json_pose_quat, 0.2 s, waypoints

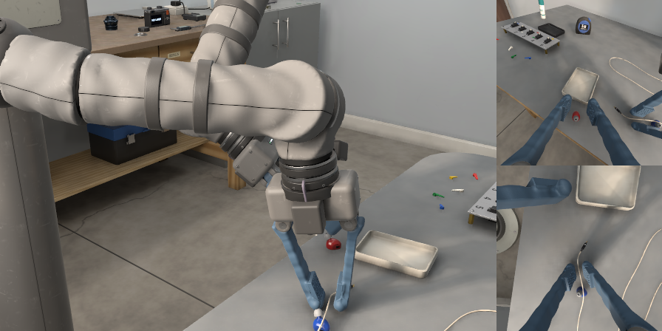R 718 -10 837, 15 12 -98, 93 33 18, 13. L 655 118 875, 74 29 -60, 37 -93 0, 30. Camera 973 -525 1251, -55 74 -39, 80 59 0
{"right": {"position": [0.718, -0.010, 0.837], "rotation": [0.027, 0.570, 0.817, 0.089], "gripper": 0.013}, "left": {"position": [0.655, 0.118, 0.875], "rotation": [0.082, -0.879, -0.169, -0.438], "gripper": 0.030}}

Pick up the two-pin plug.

{"right": {"position": [0.718, -0.010, 0.835], "gripper": 0.000}, "left": {"rotation": [0.083, -0.879, -0.168, -0.437]}}
